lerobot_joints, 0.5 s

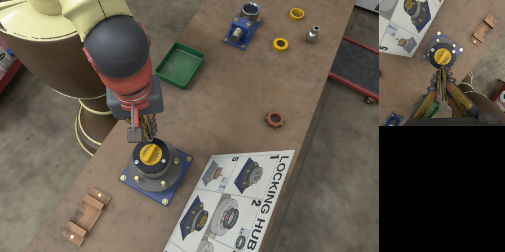R joints 35 8 33 95 0 43 -154, 466 -306 188, 1 -1 -100, -87 -49 0, 4. Torso joints 259. Camera 629 -487 726, -13 38 -91, 94 35 1
{"j1.pos": 35.1, "j2.pos": 8.0, "j3.pos": 32.6, "j4.pos": 95.2, "j5.pos": 0.0, "j6.pos": 43.4, "j7.pos": -154.3, "grip.pos": 3, "t1.pos": 259.4}

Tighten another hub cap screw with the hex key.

{"j1.pos": 35.1, "j2.pos": 8.3, "j3.pos": 32.8, "j4.pos": 95.1, "j5.pos": 0.0, "j6.pos": 43.1, "j7.pos": -148.2, "grip.pos": 0, "t1.pos": 259.4}
